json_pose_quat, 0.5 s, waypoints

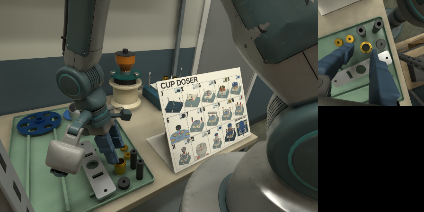R 370 158 79, -14 -20 -97, -80 61 -1, 44. Base. Camera 1 275 483, 70 -50 -50, -54 -84 8
{"arm": {"position": [0.370, 0.158, 0.079], "rotation": [0.108, 0.440, -0.890, 0.057], "gripper": 0.044}, "base": [0.000, 0.000, 0.000]}

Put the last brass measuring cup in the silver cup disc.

{"arm": {"position": [0.365, 0.152, 0.039], "rotation": [0.109, 0.441, -0.890, 0.052]}}
